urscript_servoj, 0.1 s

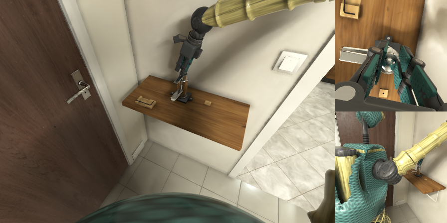R joints 135 31 39 102 -51 -47 -8, 791 -123 181, 19 24 -95, 78 -62 0, 22. Torso joints 597. Base. Head -4 47. Camera 130 -6 586, 68 -5 -73, -7 -100 0
servoj([2.3575, 0.5403, 0.6871, 1.7742, -0.8923, -0.8190, -0.1462])
rq_move(206)
set_torso([0.597])
set_base([0.000, 0.000, 0.0000])
set_head([-0.0708, 0.8187])

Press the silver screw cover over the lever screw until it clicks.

servoj([2.3559, 0.5401, 0.6872, 1.7732, -0.8917, -0.8186, -0.1468])
rq_move(255)
set_base([0.000, 0.000, -0.0005])
set_head([-0.0719, 0.8185])
